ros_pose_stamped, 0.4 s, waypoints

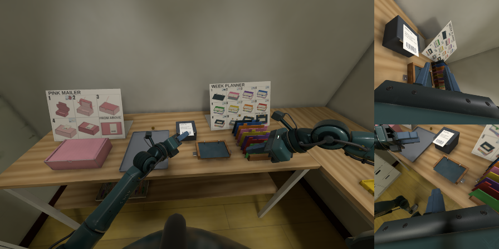R 416 -260 205, 44 51 -74, 76 -65 1, 0. L 552 -21 166, 73 -66 -14, -33 -53 78, 34. Base. Head -4 38. Camera 116 -6 570, 79 -6 -61, -7 -100 0
right_pose: {position: {x: 0.4164, y: -0.2596, z: 0.2049}, orientation: {x: -0.845, y: -0.394, z: -0.329, w: 0.147}}
right_gripper: {position: 0.0000}
left_pose: {position: {x: 0.5519, y: -0.0213, z: 0.1657}, orientation: {x: 0.753, y: 0.065, z: 0.446, w: 0.480}}
left_gripper: {position: 0.0340}
base: {forward: 0.0000, left: 0.0000, turn_left: 0.000}
head: {pan: -0.073, tilt: 0.659}

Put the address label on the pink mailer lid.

right_gripper: {position: 0.0002}
left_pose: {position: {x: 0.6149, y: -0.0043, z: 0.1230}, orientation: {x: 0.748, y: 0.100, z: 0.469, w: 0.459}}
base: {forward: 0.0000, left: 0.0001, turn_left: 0.000}
